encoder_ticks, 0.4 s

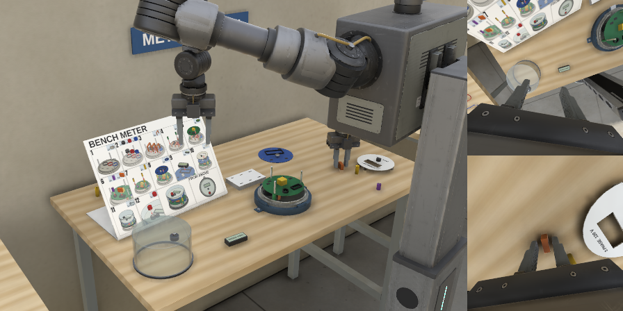R joints 70 46 -123 105 -47 -24 1, 375 -337 21, 0 -1 -100, -61 -79 0, 28. L joints 120 48 -128 125 -67 7 -63, 431 340 317, 0 0 -100, -71 -71 0, 60. Torso joints 925. Base. Camera -520 1221 893, 61 -66 -43, -73 -68 1
2848,2566,649,3241,1518,1769,2063,28,3413,2596,589,3473,1287,2132,1331,60,925,0,0,2048

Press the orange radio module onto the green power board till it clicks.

2848,2565,649,3239,1518,1770,2063,0,3413,2596,589,3472,1287,2132,1331,60,925,0,0,2048
